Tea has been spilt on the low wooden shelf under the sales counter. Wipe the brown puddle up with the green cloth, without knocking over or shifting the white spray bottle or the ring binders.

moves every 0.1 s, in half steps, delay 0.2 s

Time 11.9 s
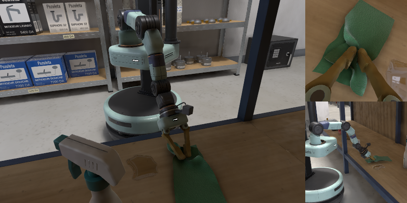C527 R520600355525571434407500464002e497513415

R423510487501520501500
R430510489501518501500
R437508491501516501500
R445508494503514503500
R449510493503512503500
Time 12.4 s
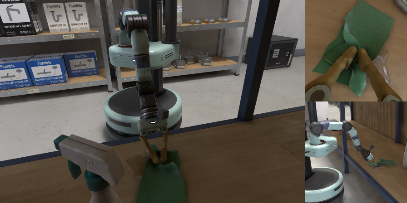C527 R501600351515571431402501479002e488512413

R449508495501512501500
R448508497501514501500
R448510497501514501500
R446508498501514501500
R442508499501514501500
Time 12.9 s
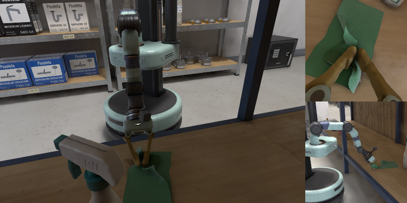C527 R488600349508571430401501490002e482512412

R441510501501514501500
R442510502501514501500
R443508504501516501500
R443508507501516501500
R447510514501514501500
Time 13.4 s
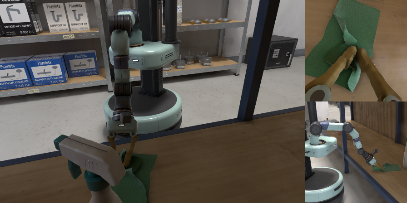C527 R476600349501571430400501500002e476512411

R468510527
R496508537
R530510532504494502500
R557510520504486502500
R572510512503482500500
